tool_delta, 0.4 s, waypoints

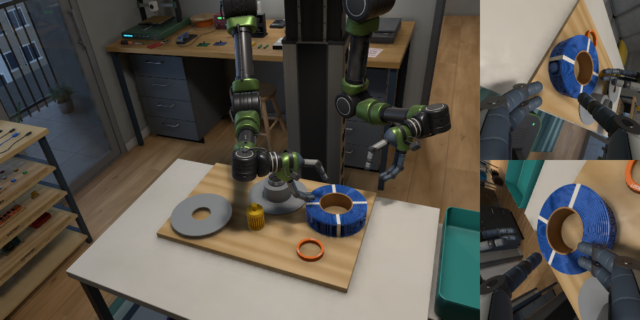R 141 753 928, 69 72 -2, -68 64 -35, 50, tips 0 -34 145, 12 33 146, -12 33 146. L 333 752 975, -60 72 -35, -76 -65 -2, 49, tips 0 34 145, 12 -32 147, -12 -32 147. Base. Camera 1681, -7 56 82, 99 12 0

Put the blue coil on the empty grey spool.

R500500499501500500501t500500500i500501500m500501500 L499501501t500500500i500500500m500500500 B517536435
